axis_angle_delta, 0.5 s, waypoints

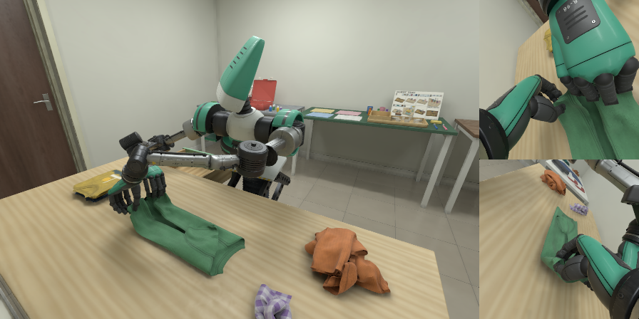R 491 -142 851, 2 11 -99, 16 98 11, 0, tips 16 44 122, 20 56 125, 5 56 125, -12 53 122, -28 55 109. L 601 -142 849, -1 6 -100, -13 99 6, 3, tips 16 -41 122, 21 -60 126, 4 -59 125, -13 -54 122, -28 -56 109. Base. Camera 945 503 1286, -78 -49 -38, -53 85 -1

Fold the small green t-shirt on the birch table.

right position: 0.1 4.2 5.3; rotation: -0.99 0.16 -0.01 1.5; gripper: 0.0; thumb: 0.1 1.0 -0.4; index: 0.0 -0.8 -0.3; middle: 0.0 -0.2 -0.1; ring: 0.0 -0.1 0.0; little: 0.0 -0.1 0.0
left position: 0.0 4.2 5.3; rotation: -0.99 0.06 -0.11 2.1; gripper: 0.0; thumb: 0.1 -1.1 -0.4; index: -0.1 0.9 -0.3; middle: 0.0 0.4 -0.2; ring: 0.0 0.0 0.0; little: 0.0 0.0 0.0
base: 0.0 0.0 0.0
